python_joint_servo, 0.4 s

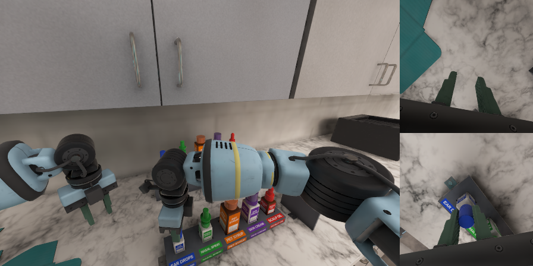R joints 125 3 -95 87 101 -86 -3, 453 62 89, 0 0 -100, 100 -7 0, 23. L joints 117 56 -82 107 -86 99 -77, 482 292 118, 1 0 -100, 78 -62 1, 34. Torso joints 425. Base. Camera 197 0 475, 94 0 -34, 0 -100 0
right.servo_j([2.178, 0.048, -1.665, 1.514, 1.755, -1.499, -0.049])
right.gripper.move(0.023)
left.servo_j([2.047, 0.976, -1.426, 1.867, -1.497, 1.731, -1.345])
left.gripper.move(0.034)
torso.move(0.425)
base.move(0.000, 0.000, 0.000)

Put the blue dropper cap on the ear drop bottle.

right.servo_j([2.223, 0.043, -1.718, 1.511, 1.799, -1.455, 0.795])
right.gripper.move(0.018)
left.servo_j([2.052, 0.976, -1.423, 1.866, -1.494, 1.736, -1.345])
torso.move(0.423)
